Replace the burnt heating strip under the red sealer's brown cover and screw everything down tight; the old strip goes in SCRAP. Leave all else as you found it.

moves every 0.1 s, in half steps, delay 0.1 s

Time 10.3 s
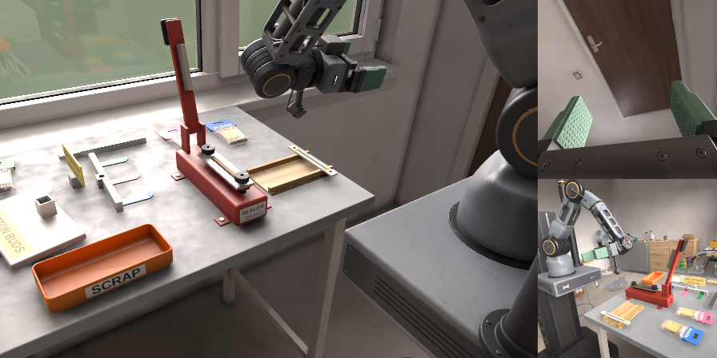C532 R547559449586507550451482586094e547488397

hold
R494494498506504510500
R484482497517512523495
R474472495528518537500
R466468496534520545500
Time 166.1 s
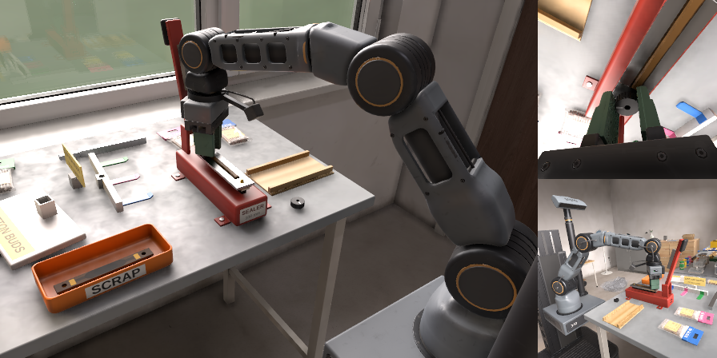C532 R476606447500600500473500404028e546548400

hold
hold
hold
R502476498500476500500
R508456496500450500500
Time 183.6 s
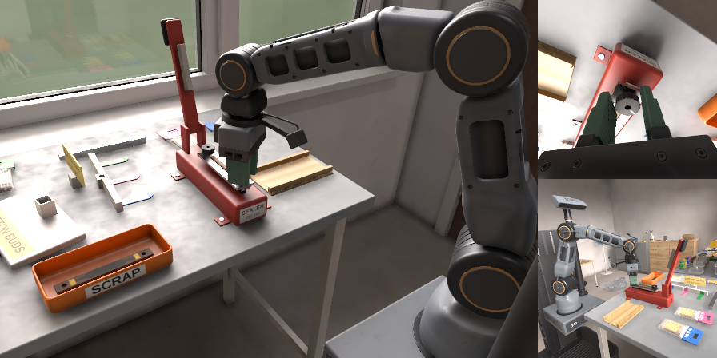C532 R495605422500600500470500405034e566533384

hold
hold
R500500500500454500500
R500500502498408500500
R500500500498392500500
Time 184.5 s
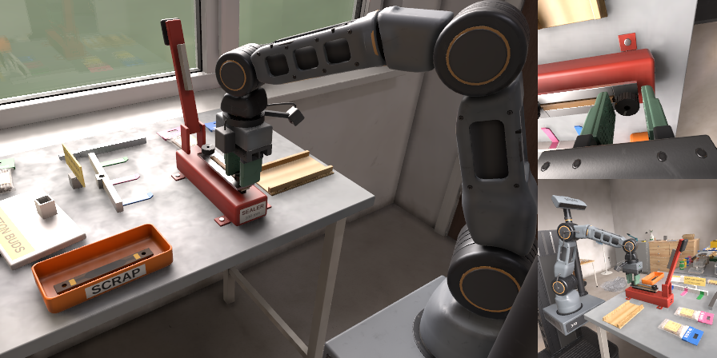C532 R495605422500600500569501428034e566533384

R500500500498392500500
R500500500498390500500
R500500500500390500500
R500498500500390502500
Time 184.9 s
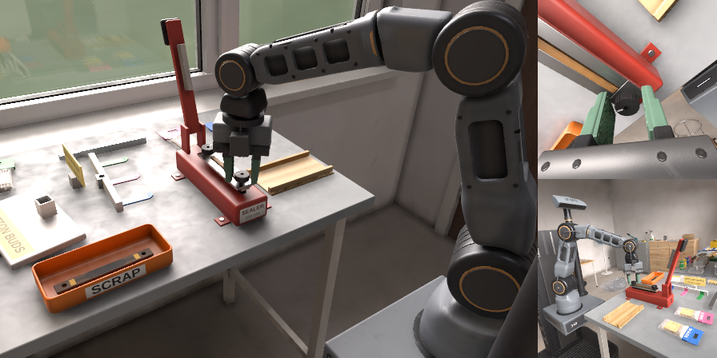C532 R495606422500600500600500503034e566533384

R500500500500392500500
R502500502500392500500
R500500500498390500500
R500500500498390500500
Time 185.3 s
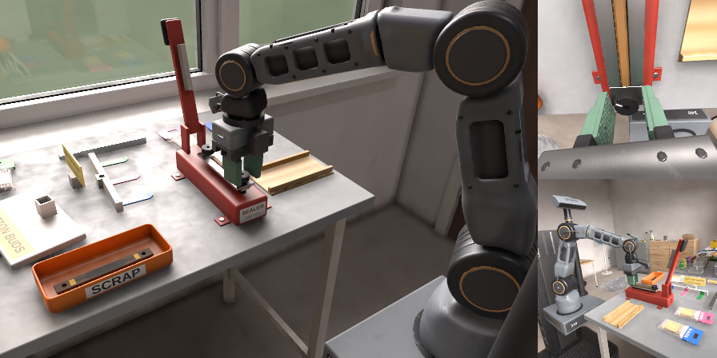C532 R495605422500600500565500576034e566533384

R500500500500390500500
R500500500500390502500
R500500500500390502500
R500500500500390500500
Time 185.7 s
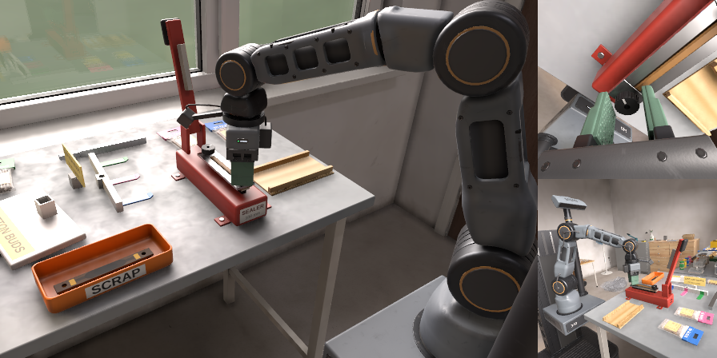C532 R495605422499600500488500599034e566533384

R500500500500392500500
R500500500500392500500
R500500500500390500500
R500500500500390500500
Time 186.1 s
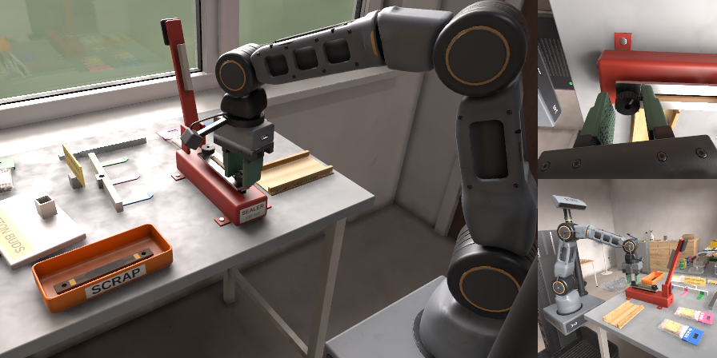C532 R495606422500600500418500558034e566533384

R500500500500392500466
R500498500498392500500
R500498500498400500500
R500500502500438502500
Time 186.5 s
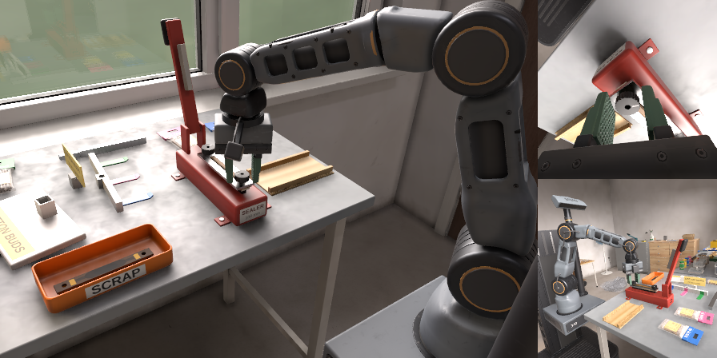C532 R495605422500600500402500480031e566533384

R500500500500478502500
R502500500500496500500
hold
hold
hold
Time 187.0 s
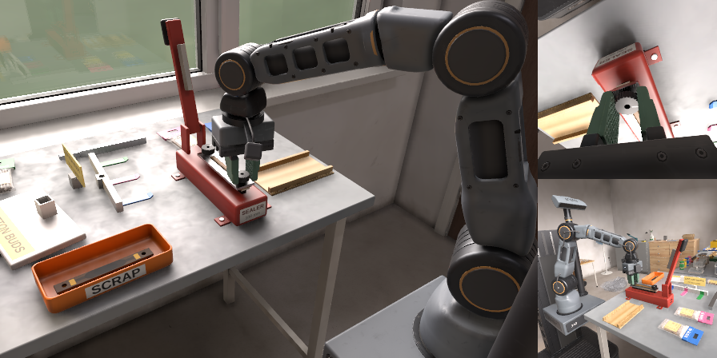C532 R495605422500600500408500462024e566533384

R502500500500548500500
R502502500500594500500
R502502500500610500500
R502500500500610498500
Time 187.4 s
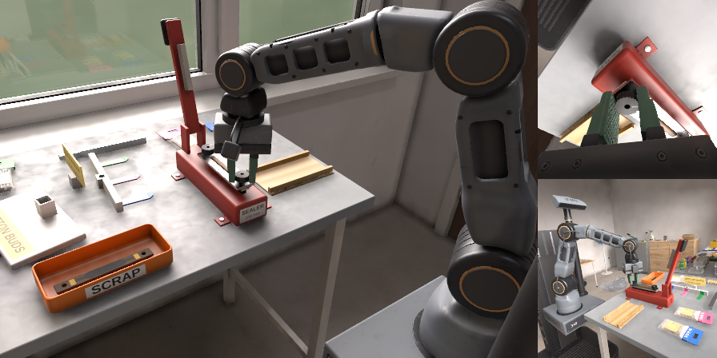C532 R495605422499600500400499505024e566533384

R502500500500612498500
R502502500500610498500
R502502500500610498500
R502502500500610498500
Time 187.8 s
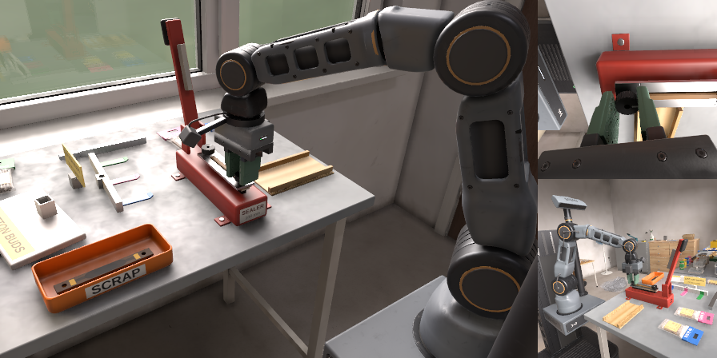C532 R495605422499600500437499578024e566533384

R502502500500610498500
R500500500500610498500
R500500500500610498500
R500502500500610498500
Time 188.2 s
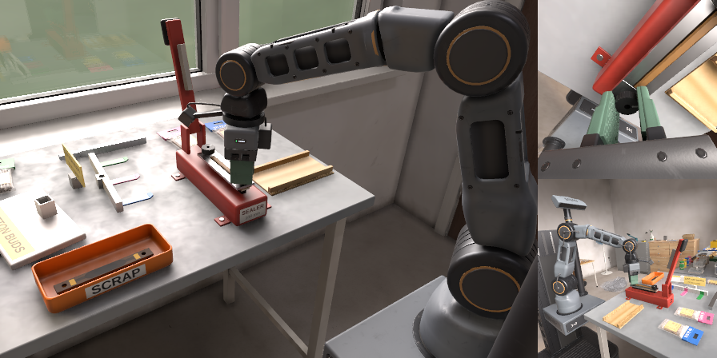C532 R495605422499600500515500599024e566533384

R500502502500610498500
R500502502500608500500
R502502502500608500500
R502500502500610500500
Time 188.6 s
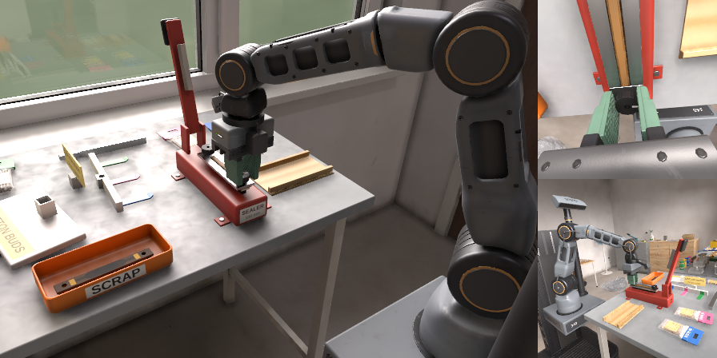C532 R495605422500600500583500556024e566533384

R502500502500610498500
R502502502500610498500
R502502502502610498500
R502502502502610498500
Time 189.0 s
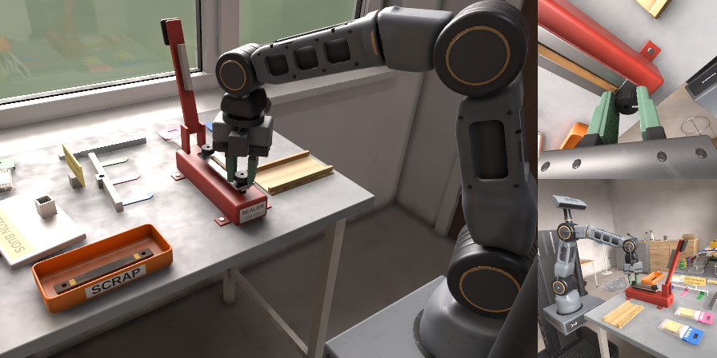C532 R495605422499600500597501476024e566533384

R502502502500610498500
R502500502500610498500
R502500502500610498500
R502502502500610498500
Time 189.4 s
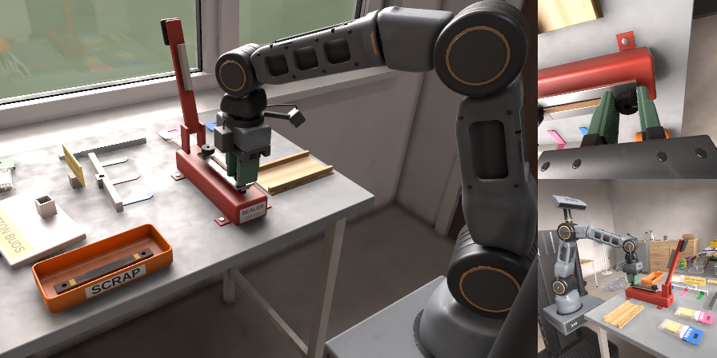C532 R495605422499600500547501412024e566533384

R502502502500608498500
R502502502500598498510
R502502500500562498500
R502500500500524498500
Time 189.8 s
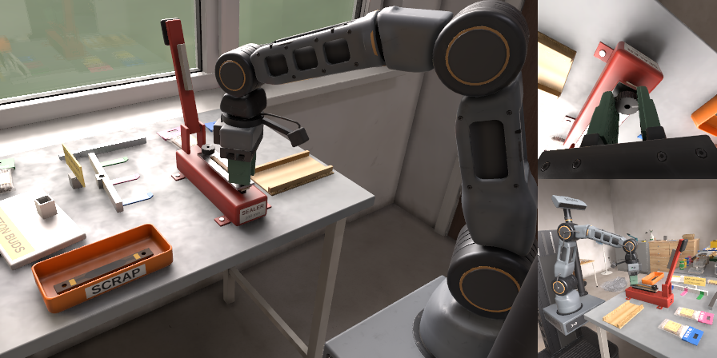C532 R495606422499600500474500403024e566533384

hold
hold
R502500502500498500500
hold
hold
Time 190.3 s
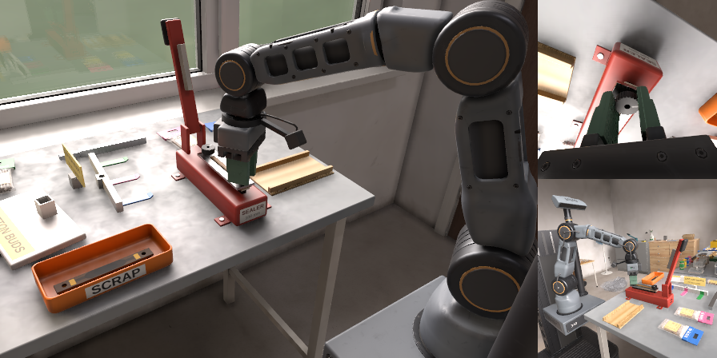C532 R495606422499600500469500405024e566533384

R502500500
hold
R500500500
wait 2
R500500500500454500500
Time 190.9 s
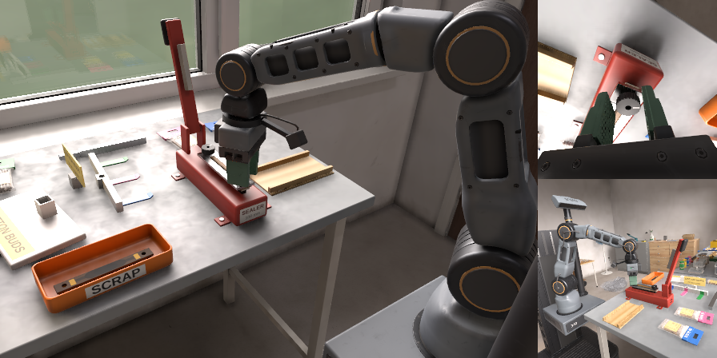C532 R495606422500600500470500405034e566533384

R500500500500408500500
R500500500500392500500
R500500500498390500500
R500500500498390500500
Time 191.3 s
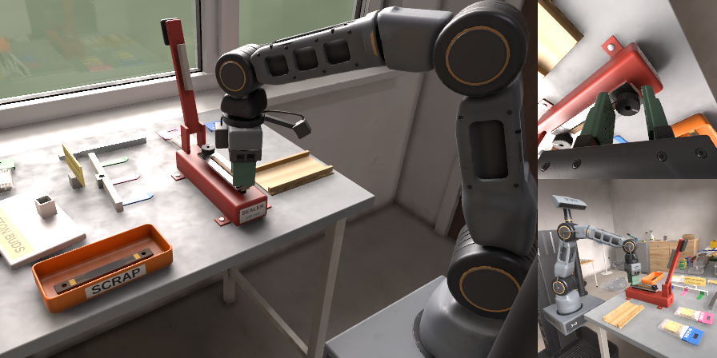C532 R495606422500600501524501403034e566533384

R500500500500392500500
R500500500500390502500
R500500500498390502500
R500500500500390500500
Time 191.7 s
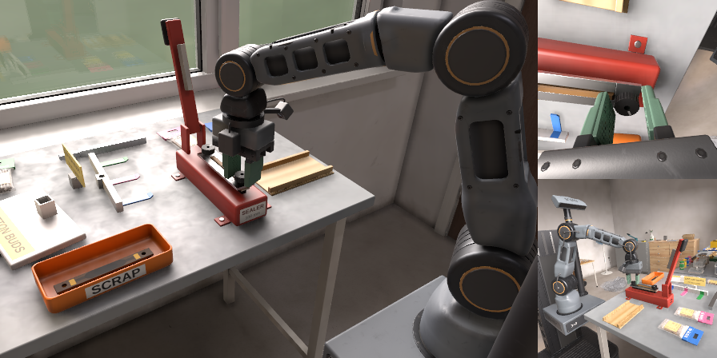C532 R495606422500600500588500453034e566533384

R500500500500390500500
R500500500500390500500
R500500502500390500500
R500500500500390500500
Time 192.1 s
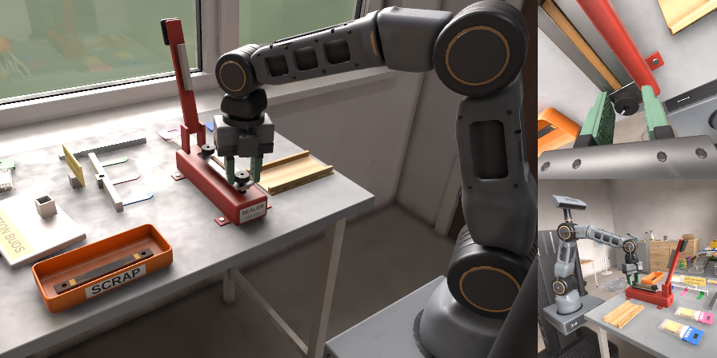C532 R495606422500600500594500533034e566533384

R500500500498392500500
R500498500498392500500
R500500500500392500500
R500500500500390502500
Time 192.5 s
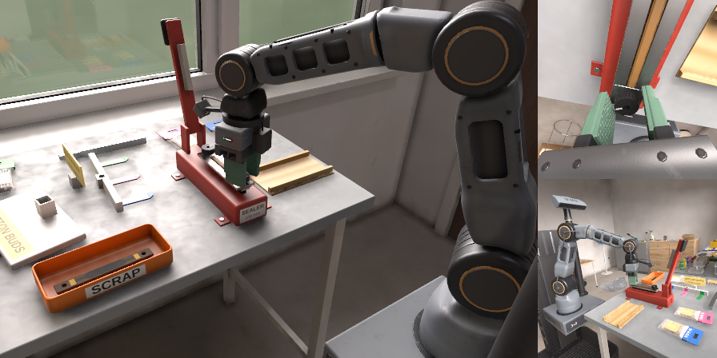C532 R495606422500600500539500592034e566533384

R500500500500390500500
R502500500500390500500
R500500500500390500500
R500500500500390500500
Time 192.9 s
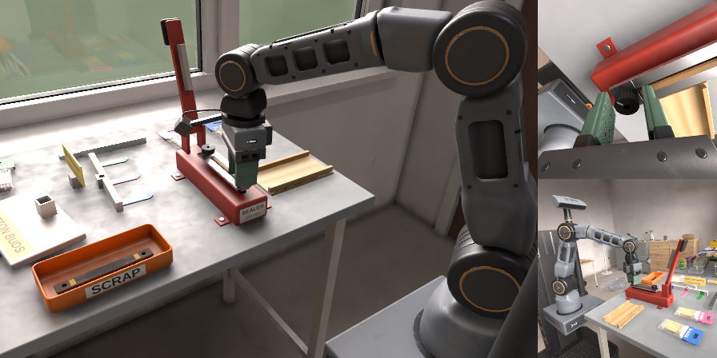C532 R495606422500600500458500591034e566533384

R500500500498390500500
R500500500498390500500
R500500500500392502465
R500500500500392502500
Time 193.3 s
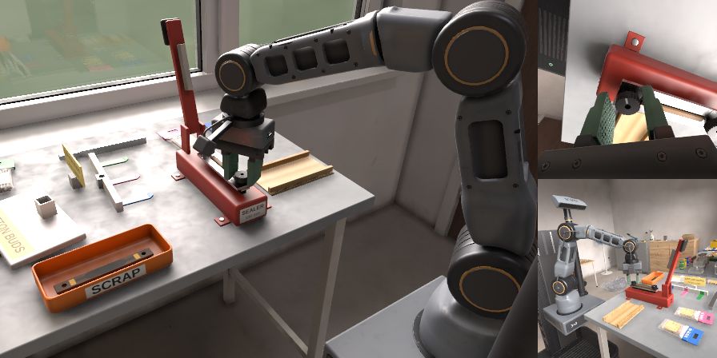C532 R495606422500600500404500530034e566533384

R500498500500400500500
R500500500500438500500
R502500500500478500500
hold
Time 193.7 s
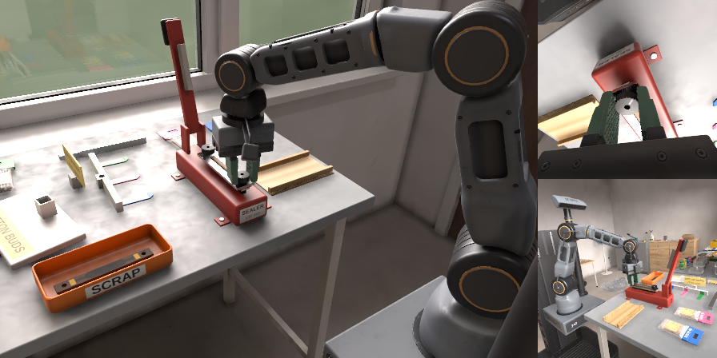C532 R495606422500600500407500464025e566533384

hold
hold
hold
R502500500500546500500
R502500500500594500500
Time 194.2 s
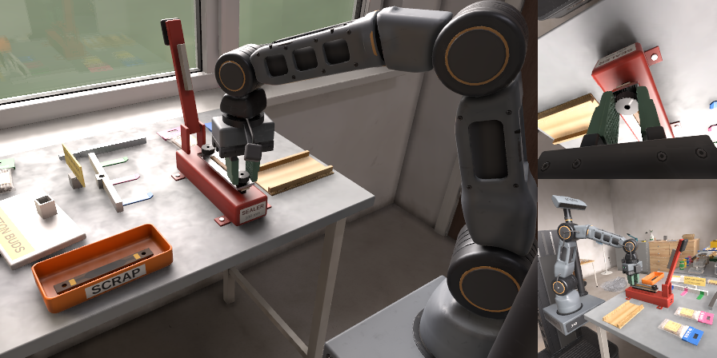C532 R495606422500600500406500466024e566533384

R502500500500610500500
R502500500500612500500
R502500500500612500500
R502500500500612498500
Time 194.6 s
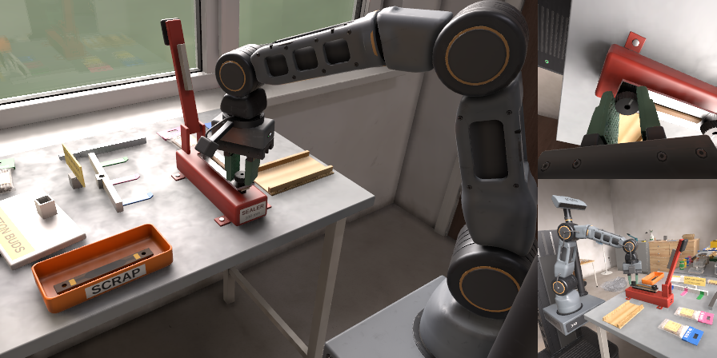C532 R495606422499600500411499545024e566533384

R502500500500612498500
R502500500500610498500
R502500500500610498500
R502500500500610498500
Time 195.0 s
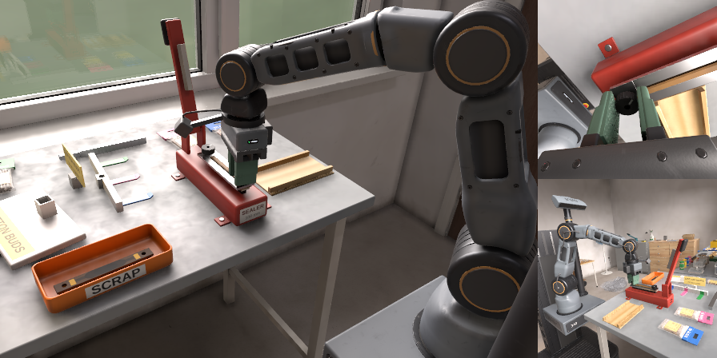C532 R495606422499600500474499596024e566533384

R500500500500610498500
R500500500500610498500
R500500502500610498500
R500500502500610500500
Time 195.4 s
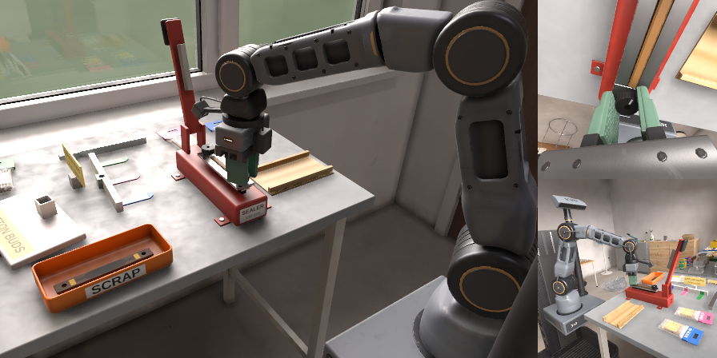C532 R495606422500600500554500584024e566533384

R502500502500610500500
R502500502500610500500
R502500502502610498500
R502500502502608498500
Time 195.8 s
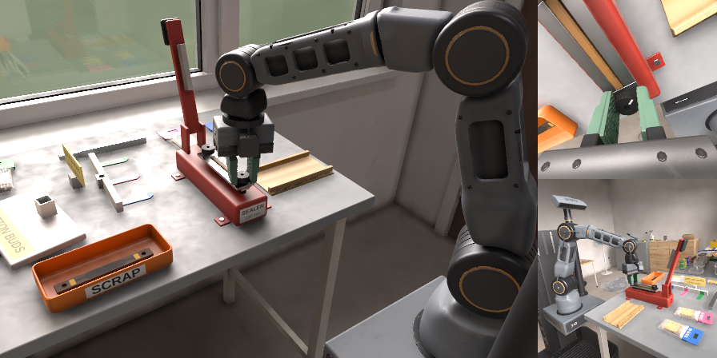C532 R495606422499600500599501517024e566533384

R502500502500610498500
R502500502500610498500
R502500502500610498500
R502500502500610498500
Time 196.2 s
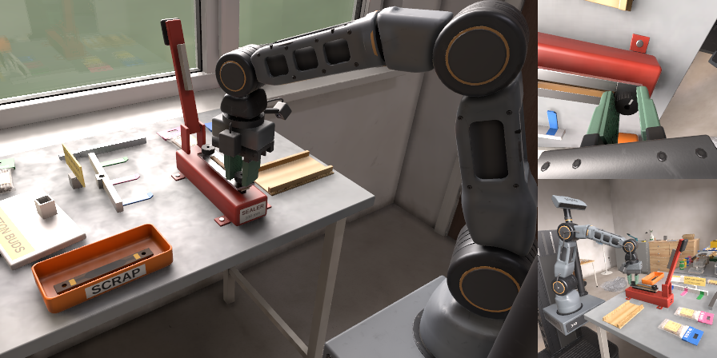C532 R495606422499600500579501439024e566533384

R502500502500610498500
R502500502500610496500
R502500502500608496500
R502500502500598498510
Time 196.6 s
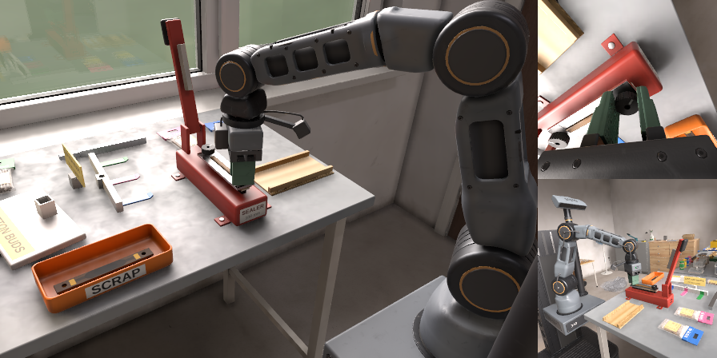C532 R495606422499600500508500400024e566533384

R502500500500562500500
hold
R502500500500504498500
hold
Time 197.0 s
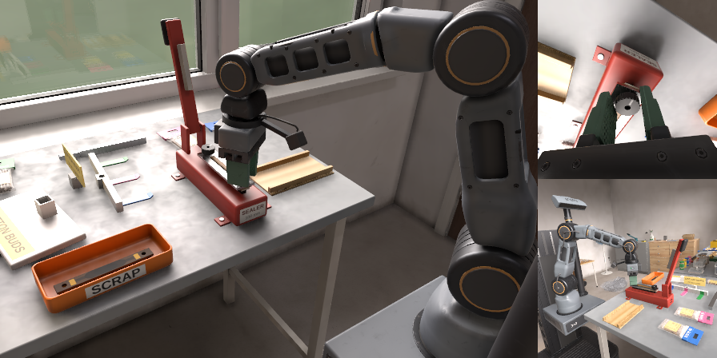C532 R495606422499600500470500405034e566533384

hold
hold
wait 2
R500500500500454500500
R500500502500408502500
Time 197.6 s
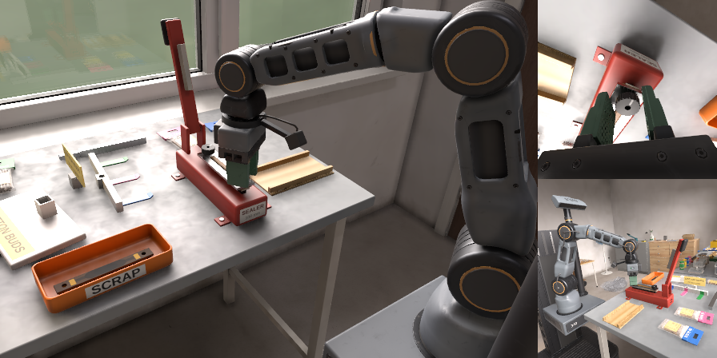C532 R495606422500600500474500403034e566533384

R500500500498392502500
R500500500498390500500
R500500500500390500500
R500500500500390500500
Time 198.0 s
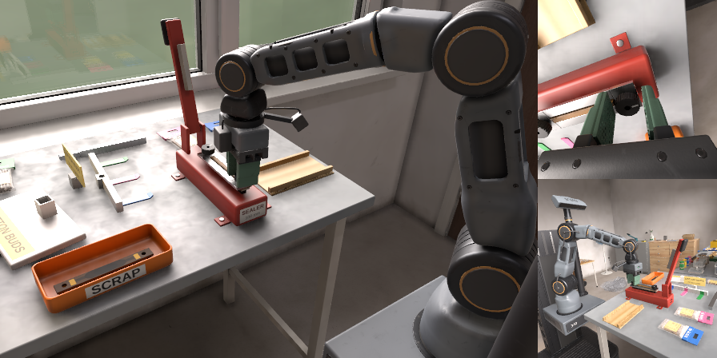C532 R495606422500600500553500415034e566533384

R500498500500390500500
R500500500500390500500
R502500500498390500500
R500500500498390500500
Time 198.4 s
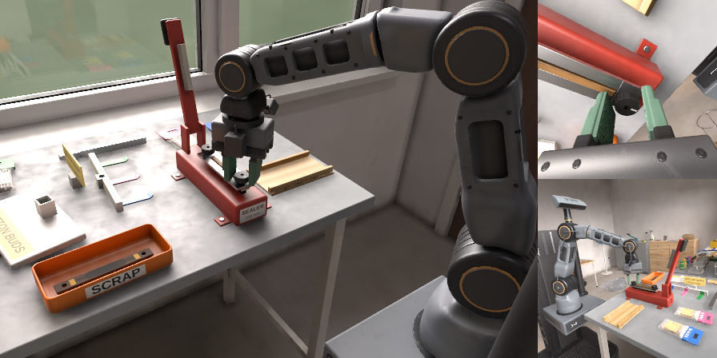C532 R495606422500600501598500482034e566533384

R500500502500390502500
R500500500500390502500
R500500500500392500500
R500500500500390500500
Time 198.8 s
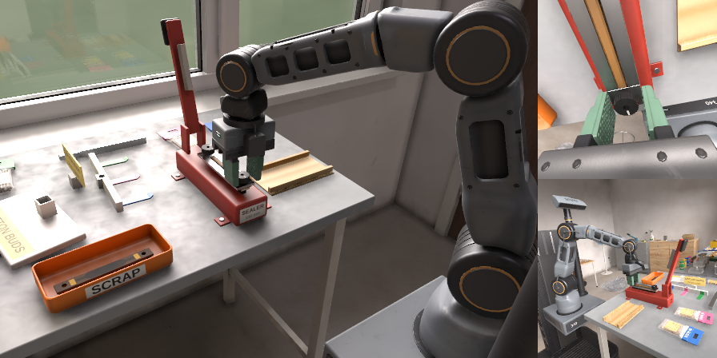C532 R495606422499600500579500561034e566533384

R500500500500390500500
R500498500498392500500
R500500500498390500500
R500500500500390500500
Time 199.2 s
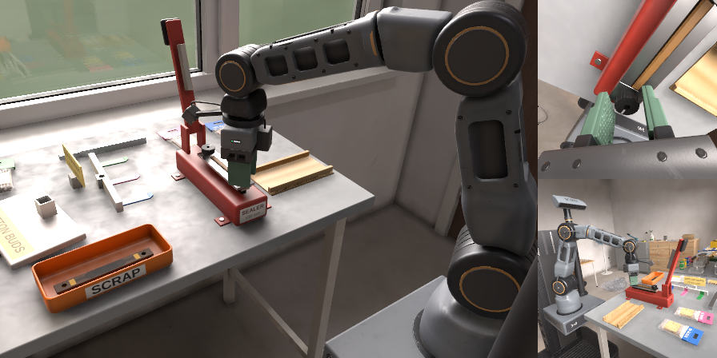C532 R495606422500600500509500600034e566533384

R500500500500390500500
R500500500500392500500
R500500500500392502500
R500500500500390502500
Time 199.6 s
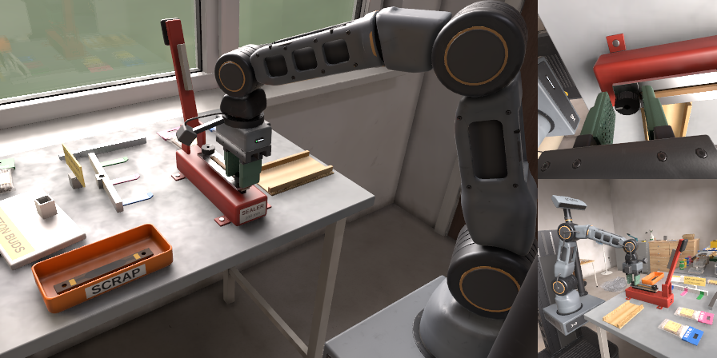C532 R495606422500600500432500574034e565533384

R500500500500390500500
R500500500500390500500
R500500500498392500500
R502500500498400500466
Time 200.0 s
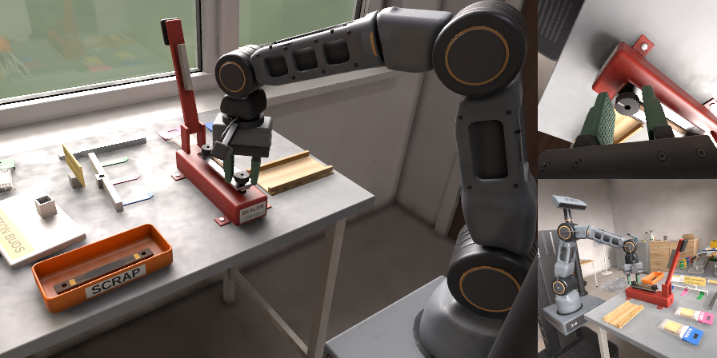C532 R495606422500600500400500499034e566533384

R500500500500438500500
hold
R500500500500496500500
hold
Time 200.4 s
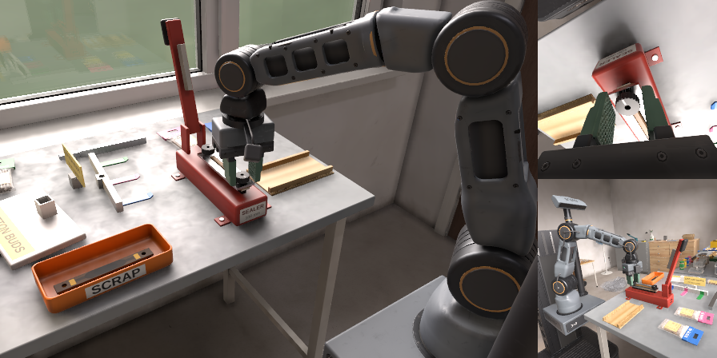C532 R495606422500600500407500462034e566533384

hold
hold
hold
hold
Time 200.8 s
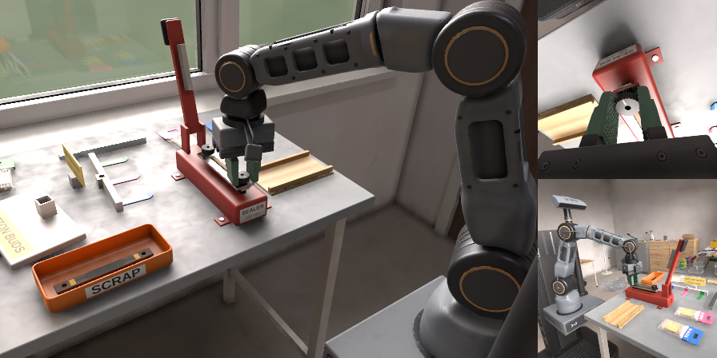C532 R495606422500600500408500462025e566533384

hold
R502498502500546500500
R502498502500594500500
R502498502502610500500
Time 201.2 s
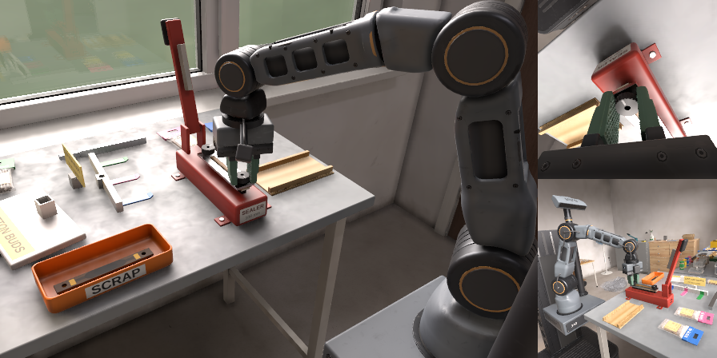C532 R495606422500600500401500484024e566533384

R502498502502610500500
R502498502500610498500
R502498502500612498500
R502498502500612498500
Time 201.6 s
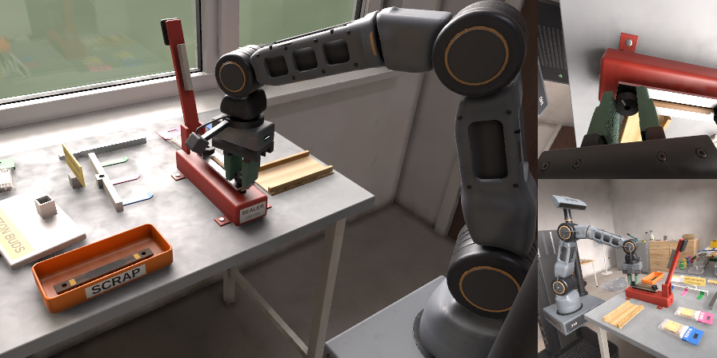C532 R495606422499600500422500563024e566533384

R502498502502610498500
R502498502500610498500
R502498502500610498500
R502498500500610498500
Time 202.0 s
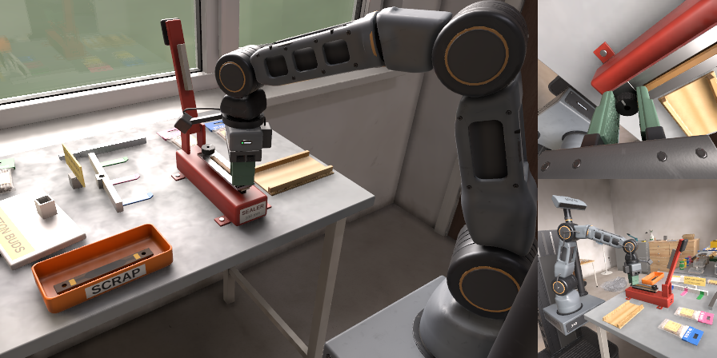C532 R495606422499600500494500600024e566533384

R502498500500612498500
R502498500500612500500
R502498502500610500500
R502498502500610498500
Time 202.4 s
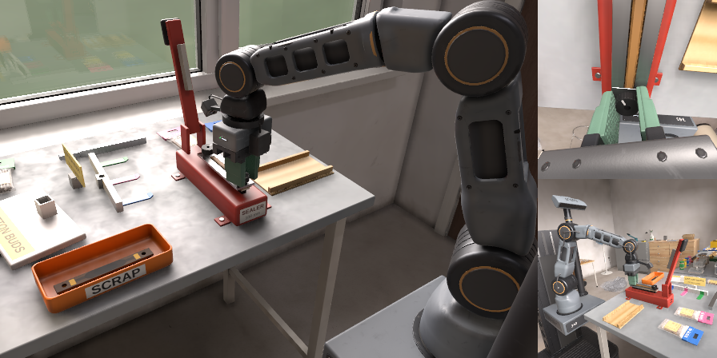C532 R495606422499600500570500572024e566533384

R502498500500612498500
R502498500502610498500
R502498500502610498500
R502498502502610500500
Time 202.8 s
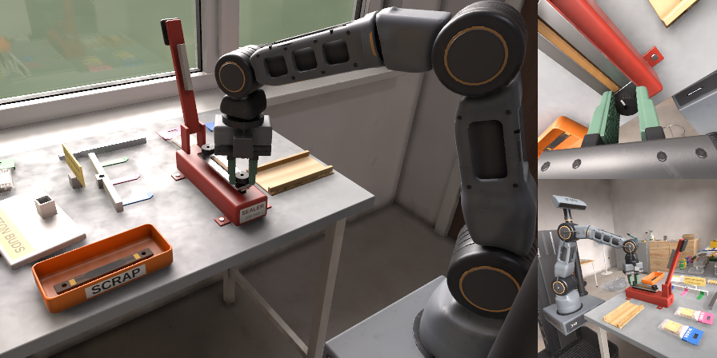C532 R495606422500600500600500497023e566533384

R502498502500612500500
R502498502500612500500
R502498500500612498500
R502498500500614498500
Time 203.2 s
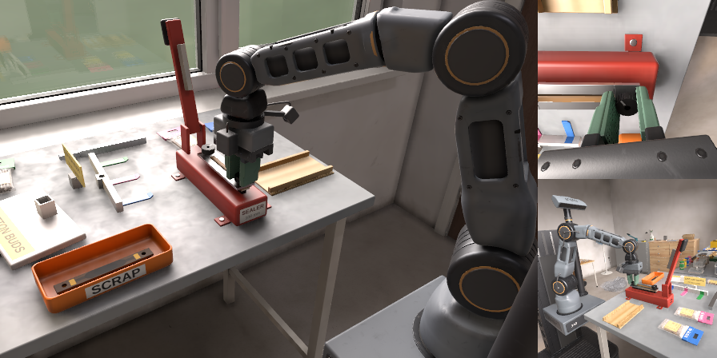C532 R495606422499600500566500425023e566533384

R500498500500612498500
R500500500500602500500
R500500500502584500500
R500500500500560498500
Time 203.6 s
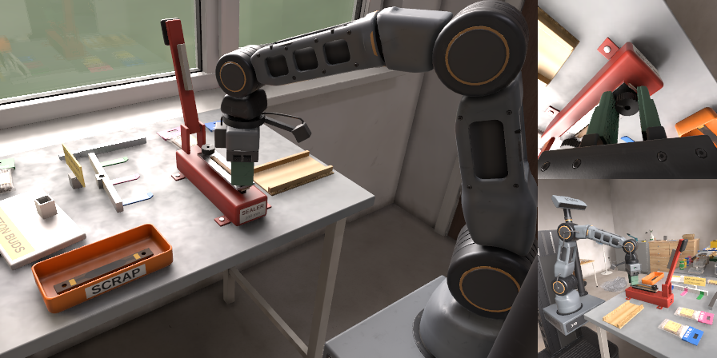C532 R495606422499600500495500400025e566533384

R500500502500538500510
R500500502500522500500
hold
hold
